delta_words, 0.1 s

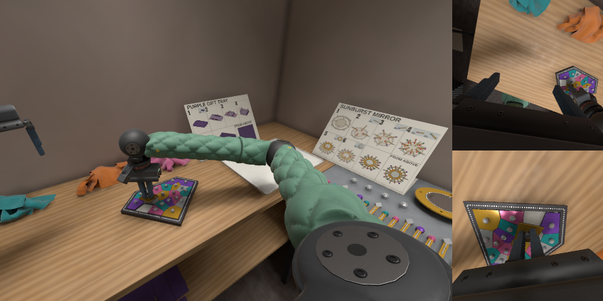R -278 484 533, 0 100 0, -100 0 -3, 11. L -530 256 403, 0 100 0, 67 0 74, 110. Base. Camera 550, 0 49 87, 100 -1 0

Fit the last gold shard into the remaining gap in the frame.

R left 14 down 8 near 14 ccw 9 close 11 L right 0 B500500500
